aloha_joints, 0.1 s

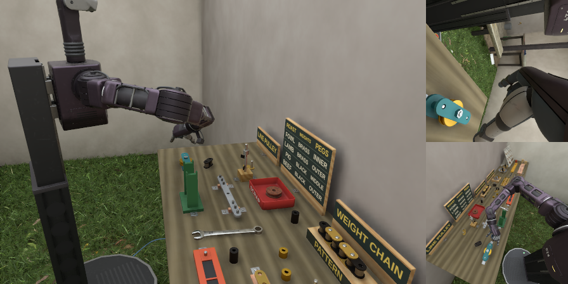R joints 90 66 -113 112 -39 51 38, 386 -135 140, 37 52 -77, -80 60 3, 58, tips 13 -9 104, 13 87 104, 5 36 62, -8 34 56, -18 33 50. Torso joints 732. Base. Camera -107 -1163 593, 49 79 -37, 85 -53 0
[1.574, 1.154, -1.976, 1.946, -0.685, 0.887, 0.671, 0.72, 0.013, -0.009, 0.104, 0.013, 0.087, 0.104, 0.005, 0.036, 0.062, -0.008, 0.034, 0.056, -0.018, 0.033, 0.050, 0.732, 0.000, 0.000, 0.000]

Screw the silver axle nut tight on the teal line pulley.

[1.577, 1.145, -1.979, 1.942, -0.688, 0.888, 0.683, 0.71, 0.013, -0.006, 0.104, 0.013, 0.085, 0.105, 0.005, 0.036, 0.062, -0.008, 0.034, 0.056, -0.017, 0.033, 0.049, 0.732, 0.000, 0.000, 0.000]
